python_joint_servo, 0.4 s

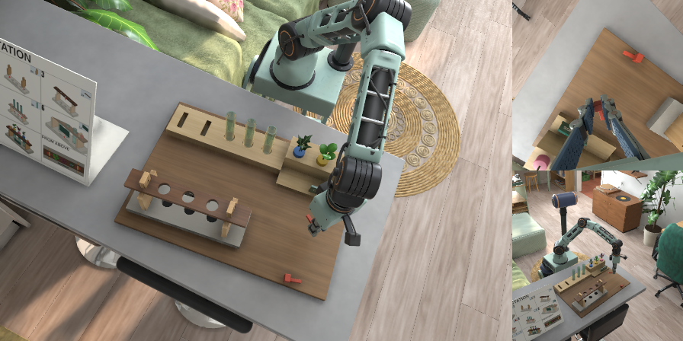R joints -49 35 -42 79 24 75 -43, 539 210 94, 0 1 -100, 76 -65 0, 17. Torso joints 286. Base. Camera 893 77 974, -45 -6 -89, -34 94 10
arm.servo_j([-0.860, 0.609, -0.741, 1.372, 0.418, 1.312, -0.756])
arm.gripper.move(0.017)
torso.move(0.286)
base.move(0.000, 0.000, 0.000)

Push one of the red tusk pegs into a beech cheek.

arm.servo_j([-0.620, 0.569, -0.666, 1.220, 0.342, 1.460, -1.389])
arm.gripper.move(0.000)
